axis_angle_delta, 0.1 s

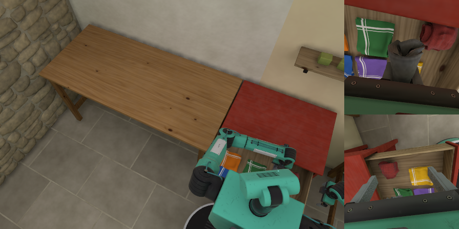R 391 -353 940, 17 0 -99, -99 0 -17, 108. L 499 -119 807, 0 0 -100, 0 -100 0, 24. Base. Camera -273 174 2385, 45 27 -85, 47 -88 -4

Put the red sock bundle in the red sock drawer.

right position: 0.0 0.0 0.0
left position: 0.1 -1.0 -3.1; rotation: -0.71 -0.66 0.26 0.2; gripper: 2.2
